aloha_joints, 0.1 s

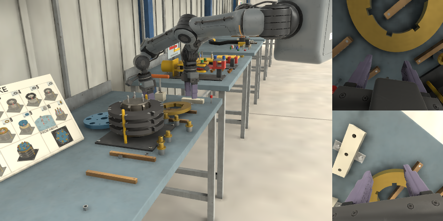R joints 93 -11 -122 54 -64 25 96, 540 59 70, -6 3 -100, -89 44 7, 64. L joints 89 10 -136 33 -64 45 5, 639 261 57, -12 -9 -99, -89 44 7, 64. Torso joints 429. Base. Camera -440 1316 523, 64 -70 -32, -74 -67 -3
[1.548, 0.168, -2.374, 0.568, -1.109, 0.781, 0.088, 0.68, 1.624, -0.197, -2.121, 0.945, -1.117, 0.429, 1.676, 0.68, 0.429, 0.000, 0.000, 0.000]

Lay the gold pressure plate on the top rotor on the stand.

[1.498, 0.152, -2.389, 0.527, -1.069, 0.785, 0.101, 0.68, 1.576, -0.211, -2.142, 0.901, -1.091, 0.421, 1.653, 0.68, 0.429, 0.000, 0.000, 0.000]
